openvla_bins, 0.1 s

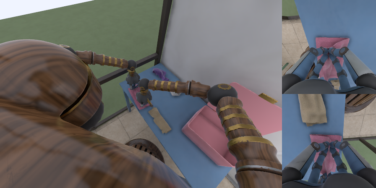R 23 83 921, 0 53 85, -96 -23 14, 3, tips 0 -10 181, 13 3 179, 1 13 180, -12 -2 181. L -74 -77 1028, 0 53 85, 27 -82 51, 11, tips 0 11 179, 12 -5 179, -1 -20 175, -15 -2 179. Base. Head 35 58. Camera 1684, 0 -53 -85

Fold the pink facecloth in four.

124 132 130 127 130 129 0 128 128 128 128 128 128 128 128 128 128 128 128 126 131 130 128 129 129 1 128 128 128 128 128 128 128 128 128 128 128 128 128 128 128 128 128
